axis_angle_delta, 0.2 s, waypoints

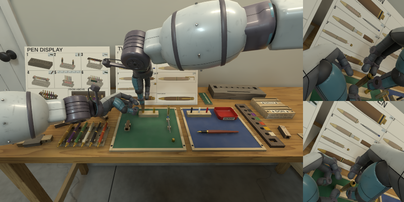R 806 39 96, -1 -2 -100, 99 -17 0, 20, tips 21 38 154, 34 78 155, 9 78 155. L 809 61 45, 8 -91 -40, -99 -13 10, 13, tips 24 -34 134, 26 -81 136, 8 -54 93. Base. Head 0 32. Camera 268 0 420, 85 0 -53, 0 -100 0

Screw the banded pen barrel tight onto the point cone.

right position: 0.0 -0.1 0.0; rotation: 0.04 0.00 1.00 25.4; gripper: 2.0; thumb: 0.0 0.0 0.0; index: 0.0 0.0 0.0; middle: 0.0 0.1 0.0
left position: 0.0 0.0 0.0; gripper: 1.3; thumb: 0.0 0.0 0.0; index: 0.0 0.1 0.0; middle: 0.0 0.0 -0.1
base: 0.0 0.0 0.0
head: 0.0 0.1
